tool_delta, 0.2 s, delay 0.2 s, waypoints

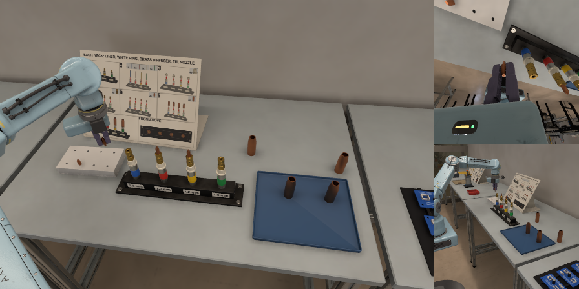R -322 543 584, 0 100 0, 90 0 44, 9. Base. Camera 717, -2 70 71, 100 3 0

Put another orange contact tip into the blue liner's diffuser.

R455551486500500501491 B500500500
